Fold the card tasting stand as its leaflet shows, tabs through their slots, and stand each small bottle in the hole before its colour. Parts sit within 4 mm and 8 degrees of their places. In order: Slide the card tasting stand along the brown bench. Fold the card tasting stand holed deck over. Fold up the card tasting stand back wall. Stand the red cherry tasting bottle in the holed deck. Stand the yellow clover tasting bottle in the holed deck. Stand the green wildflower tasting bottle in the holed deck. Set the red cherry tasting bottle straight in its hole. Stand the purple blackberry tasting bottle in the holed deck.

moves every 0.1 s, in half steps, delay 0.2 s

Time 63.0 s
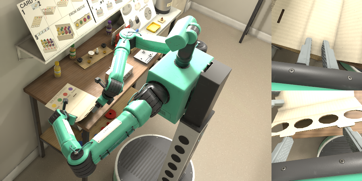C547 R489840533469593516546500589098e526783615 L457863525524573565594500465021e483790412

R449520526488500478500
R456522523489502480500
R464520518491502484500
R471512515492500486500
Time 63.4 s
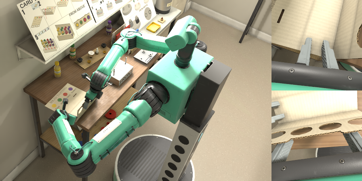C547 R478844539484598508546500589098e527787618 L457863525524573565594500465021e483790412

R478510512494500489500
R482512509494500489500
R485516508494502489500
R486520510496502489500
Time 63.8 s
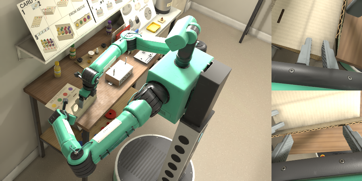C547 R474846541494600503545500589098e527790618 L457863525524573564594500466021e483790413

R488526508497502493500
R493528505
R504524501500502498500
R511516496
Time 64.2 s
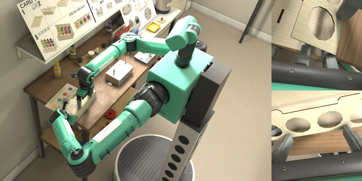C547 R472849542500600500546500589098e527793617 L457863525524573565594500465021e483790413

R511514496
R509514497500500500500
hold
hold
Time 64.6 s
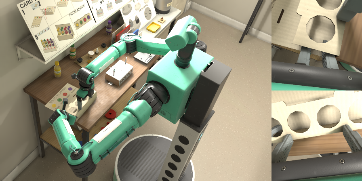C547 R473850541500600500546500589098e528793617 L457863525524573565594500465021e483790412

hold
R504516499 L503512496494512501500
R506516499500500500500 L499496492496522501500
R509516497 L483488467505518497500
R511516498 L467482446512508488500
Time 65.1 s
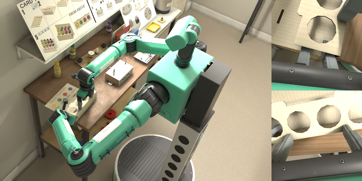C547 R473850541500600500546500589098e528793617 L457863525527573563592500461021e482791413

R511516496 L456486460512492467500
R509516497 L451496492505482448500
R504516499500500500500 L450504518497478437500
R504516501 L449506528493476432500
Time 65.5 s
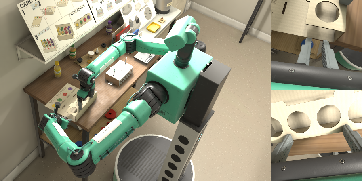C547 R474850541499600500546500589098e528793617 L449860517538564567591488459021e482793414

L453506528493476434500
L453506528495476434500
L453506528495476434500
L450506530493476434500
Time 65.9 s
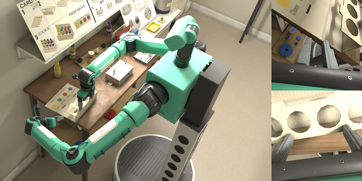C547 R474850541499600500546500589098e528793618 L438861522553544572579444476021e475808427

L448506530493476434500e473542573
L446504529493474434500
L447504527493474434500
L448506530495476436500
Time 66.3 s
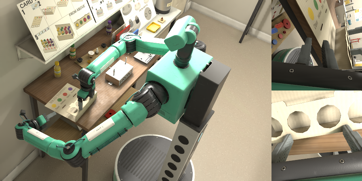C547 R474850541499600500546500589098e528793618 L427863528556521580547412490021e470817442

L461506536495480446500
L478504543497486461500
L500502545498492477500
L513500541499496492500
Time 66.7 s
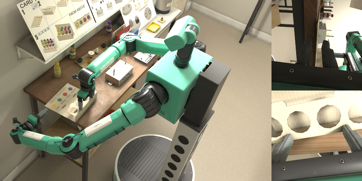C547 R474850541499600500546500589098e528793618 L417864535547502588507400499021e469823453

L514498525
L507498509
hold
hold
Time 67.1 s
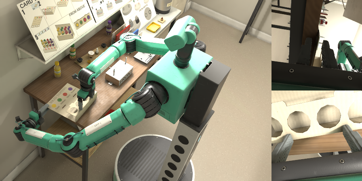C547 R474850541499600500546500589098e528793617 L419864542545500589500400500021e469825454

hold
hold
hold
L500500500
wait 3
L502498500500500500480
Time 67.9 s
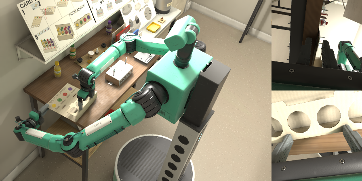C547 R474850541499600500546500589098e528793617 L419864542545500589501400500021e469825454

R504516501502500502500
hold
L502496500501500504500
L504476499509500520500
L507452497518500536500
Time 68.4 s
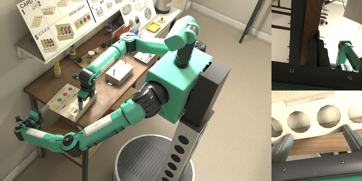C547 R474850541498600501546500589098e528793618 L419864542545500589501400499001e469825454

L513440494523500546500
L519436493524500551500
L526438490526500551500
L531440487525502553500
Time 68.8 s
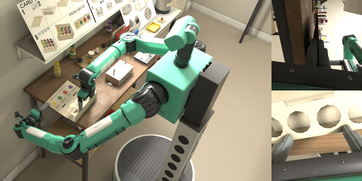C547 R474850541498600501546500589098e528792618 L420855541545500589526404487001e471821446

L537444484525502553500
L542448481525502553500e519476450
L546454477526502551500
L551460476525502553500
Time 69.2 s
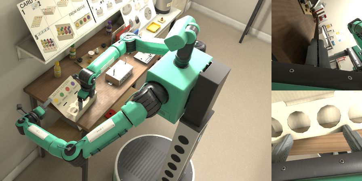C547 R474850541498600501546500589098e528792618 L426843538544500590558424471001e475817435

L553466475525502553500
L555474475524502551500
L553480475521502546500
L548488478518502540500
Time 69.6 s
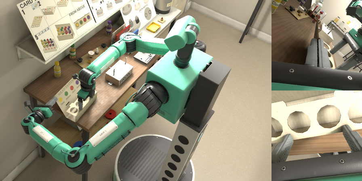C547 R474850541498600501546500589098e528792618 L436834533544499590581457460001e481812423

L538494482513502531500
L529498487508502522500
L522500490505502517500
L517502493504502515500
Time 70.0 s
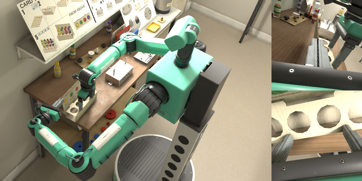C547 R474850541498600501546500589098e528793618 L444831529545499589588485456001e485808417

L513502496503500509500
L506502499499500504500
hold
hold
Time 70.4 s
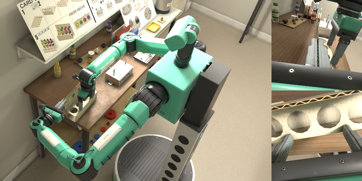C547 R474850541498600501546500589098e528793618 L447831527545499589589494455001e486806415

R504516501502500502500 L509504497501500506500
L515502494502500511500e501486492
L517504493504500513500
L515504492504500513500
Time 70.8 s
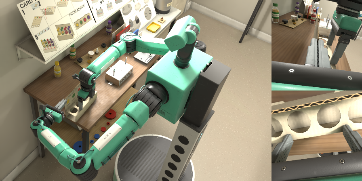C547 R474850541497600501546500589098e528792618 L448831527545499589589497455001e486805414

L511504496
hold
L500506502496502497500
L495506503495502495500
